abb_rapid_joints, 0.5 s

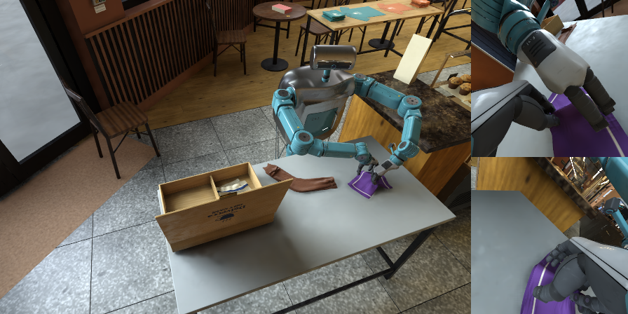R joints 94 11 -92 81 97 -51 -26, 508 82 41, 0 0 -100, 1 100 0, 55, tips 15 12 124, 21 82 125, 4 82 125. L joints 102 29 -101 74 121 -52 -53, 586 82 51, 0 0 -100, -8 100 0, 0, tips 15 -37 126, 20 -52 126, 4 -51 126. Torso joints 196. Base. Camera 1238 -887 1162, -67 22 -70, 33 94 -2
T_ROB_R: MoveAbsJ [94.3,11.5,-91.8,80.6,97.2,-50.6,-25.7], vmax, fine, tool0;
T_ROB_R: g_MoveTo 55.4;
T_ROB_R: Set_thumb [15.0,11.9,124.3];
T_ROB_R: Set_index [21.3,82.0,125.4];
T_ROB_R: Set_middle [3.9,82.4,125.1];
T_ROB_L: MoveAbsJ [102.3,28.7,-101.3,74.3,121.4,-52.2,-52.7], vmax, fine, tool0;
T_ROB_L: g_MoveTo 0.2;
T_ROB_L: Set_thumb [15.2,-36.6,125.7];
T_ROB_L: Set_index [20.3,-52.0,125.9];
T_ROB_L: Set_middle [3.5,-51.5,126.4];
Set_torso [196.0];
Set_base [0.0,0.0,0.0];

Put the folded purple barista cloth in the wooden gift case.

T_ROB_R: MoveAbsJ [91.8,10.6,-92.2,78.0,96.5,-49.5,-27.9], vmax, fine, tool0;
T_ROB_R: g_MoveTo 55.9;
T_ROB_R: Set_thumb [15.1,11.6,124.3];
T_ROB_R: Set_index [21.3,81.7,125.4];
T_ROB_R: Set_middle [3.8,82.2,125.0];
T_ROB_L: g_MoveTo 0.0;
T_ROB_L: Set_thumb [18.4,-65.9,113.9];
T_ROB_L: Set_index [19.4,-34.1,117.8];
T_ROB_L: Set_middle [4.6,-41.5,121.3];
Set_base [0.0,-0.1,0.0];
